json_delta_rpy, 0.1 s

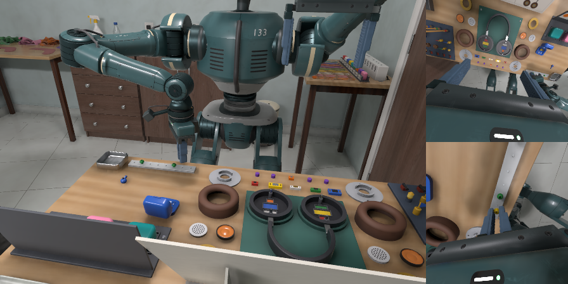R 335 -129 845, -1 -1 -100, -87 -50 1, 11. L 494 175 1168, 0 0 -100, 0 -100 0, 110. Base. Camera 1017 75 1268, -87 -15 -47, -17 99 1

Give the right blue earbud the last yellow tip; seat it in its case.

{"right": {"position": {"x": -0.2, "y": -0.4, "z": 0.5}, "grip": 0.05}}
